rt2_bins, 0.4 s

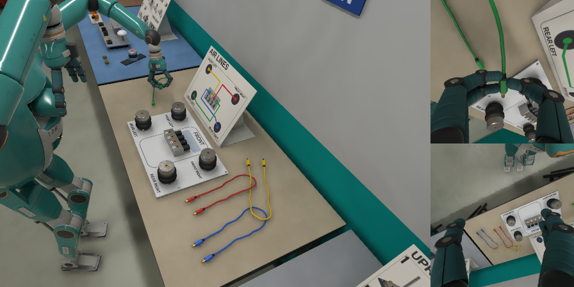R 324 -183 1231, 0 0 -100, 0 100 0, 126, tips 0 -75 146, 12 74 147, -12 74 147. L 494 374 883, 12 -17 -98, 94 -31 17, 6, tips 0 14 130, 12 -8 131, -12 -10 131. Base. Camera 628 -818 1668, 9 71 -70, 100 -7 6

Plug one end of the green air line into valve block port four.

0 128 128 128 128 128 128 0 128 128 128 128 128 128 128 128 128 124 93 138 103 71 56 255 128 126 127 128 129 127 128 129 127 128 128 128
